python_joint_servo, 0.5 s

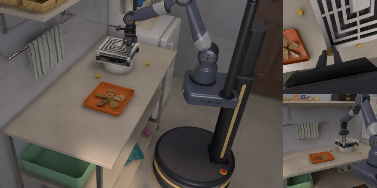R joints 11 36 81 0 64 1, 525 -88 169, -1 1 -100, -20 -98 -1, 22. Torso joints 501. Base. Camera 402 1614 1087, 1 -81 -58, -100 -6 7
arm.servo_j([0.190, 0.623, 1.413, 0.006, 1.115, 0.011])
arm.gripper.move(0.022)
torso.move(0.501)
base.move(0.000, 0.000, 0.000)

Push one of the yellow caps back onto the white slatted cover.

arm.servo_j([0.191, 0.627, 1.424, 0.009, 1.097, 0.008])
arm.gripper.move(0.000)
base.move(0.000, 0.000, 0.001)
